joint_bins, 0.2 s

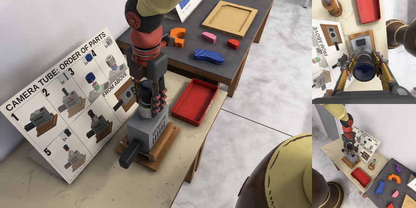R joints -2 6 34 101 0 38 -86, 524 23 199, 0 0 -100, -100 3 0, 54. Torso joints 263. Camera 213 402 756, 39 -53 -75, -80 -60 0

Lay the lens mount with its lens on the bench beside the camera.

128 128 128 128 127 128 45 87 128
